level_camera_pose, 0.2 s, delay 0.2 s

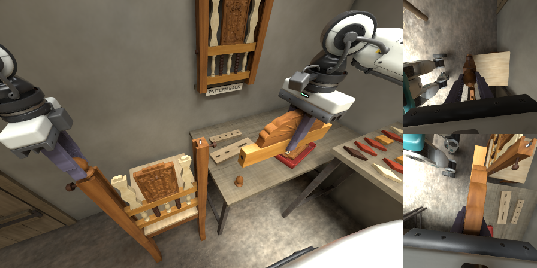R 244 296 299, 0 100 0, -38 0 92, 23. L -309 313 224, 1 100 0, -44 1 90, 35. Base. Head -20 41. Camera 694, 0 66 75, 100 0 0
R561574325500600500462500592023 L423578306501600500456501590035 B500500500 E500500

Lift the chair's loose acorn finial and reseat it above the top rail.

R561574325500600500462500592014 L423578306501600500433500574024
